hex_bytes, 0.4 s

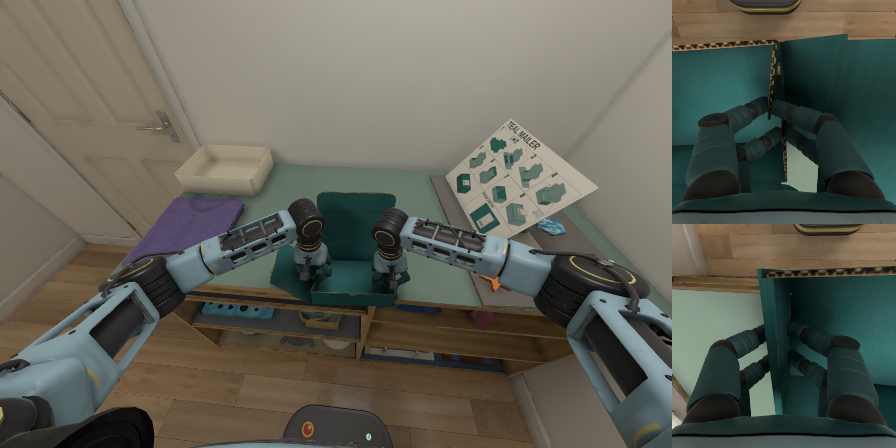R 156 583 329, 16 99 -1, -99 16 6, 4, tips 19 -11 127, 19 9 127, -19 10 127, -19 -10 128. L -64 567 342, 0 100 0, -99 0 10, 0, tips 17 -7 124, 19 -20 129, -19 -7 126, -19 7 125. Base. Camera 615, 0 73 68, 100 0 0

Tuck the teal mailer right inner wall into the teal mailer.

7FF7F480374780A7FFFFF80082C7E88007CC7DA8007CD7CD80082C7CE800804801800800800FFF800800800800800800800800800800800800800800800
